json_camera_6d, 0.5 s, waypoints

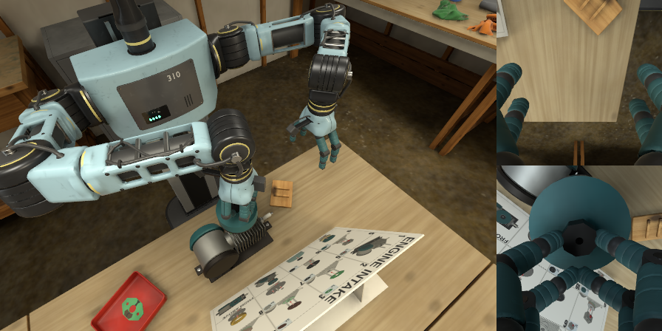R -12 91 553, 7 60 80, 28 -78 56, 23, tips 18 -20 130, 19 20 131, -19 4 125, -19 -6 126. L 171 -48 662, 7 60 80, -54 -65 54, 100, tips 19 58 131, 19 -58 131, -19 -58 131, -19 58 131. Base. Camera 723, -7 -60 -79
{"right": {"position": [-0.012, 0.091, 0.553], "rotation": [-0.958, -0.182, 0.223, 0.279, -0.777, 0.564], "gripper": 0.023, "thumb": [0.018, -0.020, 0.130], "index": [0.019, 0.020, 0.131], "middle": [-0.019, 0.004, 0.125], "ring": [-0.019, -0.006, 0.126]}, "left": {"position": [0.171, -0.048, 0.662], "rotation": [-0.839, 0.465, -0.283, -0.540, -0.648, 0.537], "gripper": 0.100, "thumb": [0.019, 0.058, 0.131], "index": [0.019, -0.058, 0.131], "middle": [-0.019, -0.058, 0.131], "ring": [-0.019, 0.058, 0.131]}, "base": [0.000, 0.000, 0.000]}

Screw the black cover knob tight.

{"right": {"position": [-0.030, 0.101, 0.546], "rotation": [-0.007, -0.795, 0.607, 0.997, -0.049, -0.052], "gripper": 0.009, "thumb": [0.018, 0.001, 0.123], "index": [0.018, -0.011, 0.116], "middle": [-0.019, -0.009, 0.118], "ring": [-0.019, 0.008, 0.119]}, "left": {"position": [0.171, -0.049, 0.663], "rotation": [-0.839, 0.467, -0.281, -0.540, -0.648, 0.537], "gripper": 0.100, "thumb": [0.019, 0.059, 0.131], "index": [0.019, -0.059, 0.131], "middle": [-0.019, -0.059, 0.131], "ring": [-0.019, 0.059, 0.131]}, "base": [0.000, 0.000, 0.000]}
